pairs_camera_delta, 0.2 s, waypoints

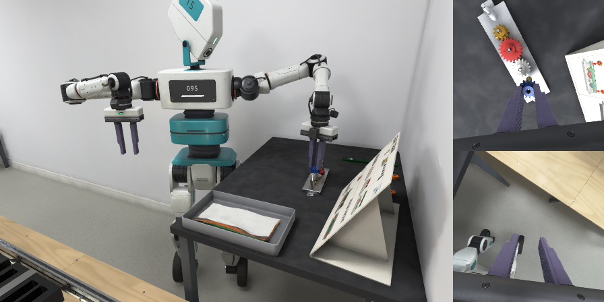R -370 -1 1049, 2 94 35, -100 -1 8, 40. L 350 57 1080, 3 94 35, 68 24 -69, 20. Base. Camera 538, -3 -94 -35

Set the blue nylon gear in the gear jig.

L: position x=+0 y=+7 z=+2 grip=-20 | base forward=+0 left=+0 turn_left=+0.0
